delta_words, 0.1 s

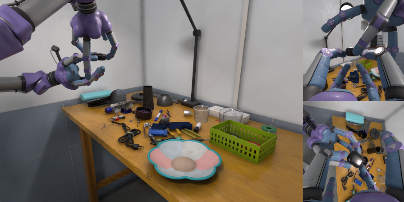R -210 46 782, -6 81 58, 99 12 -7, 58, tips 0 -37 179, 116 0 177, 0 40 179, -116 0 177. L -215 86 796, 96 -27 -7, -24 -67 -71, 45, tips 0 37 179, 38 -5 178, 0 -28 175, -27 0 175. Camera 351, 0 29 96, 100 2 0

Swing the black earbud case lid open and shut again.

R right 1 up 3 open 12t500493500i518500490m500506500r479500488 L right 0 close 15t500491497i491511497m500499501r499500501
